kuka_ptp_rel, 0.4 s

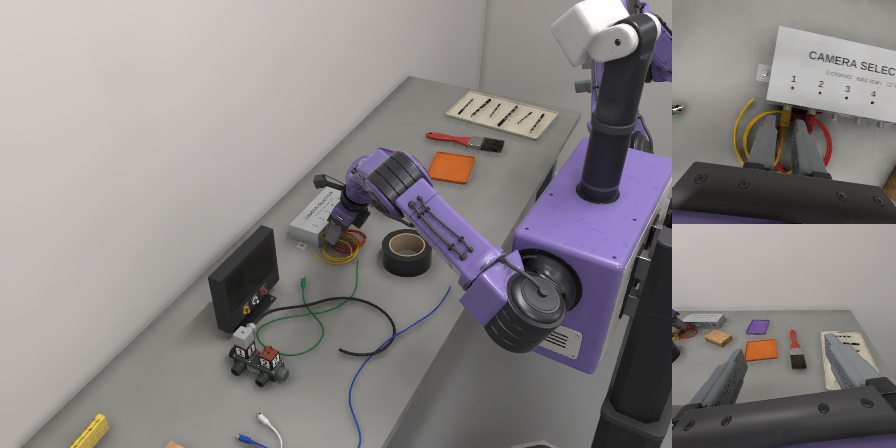R joints 154 27 -93 110 139 -134 82, 261 -624 280, 95 15 -28, 19 -97 13, 94. L joints 114 -14 37 68 101 50 61, 617 -42 38, 42 3 -91, 6 -100 0, 22. Torso joints 716. Base. Camera -144 1019 1086, 46 -64 -61, -83 -55 -4

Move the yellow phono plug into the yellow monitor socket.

L: PTP_REL {A1 -1.15, A2 -0.13, A3 -0.08, A4 -1.06, A5 -0.48, A6 -0.01, A7 -0.14}
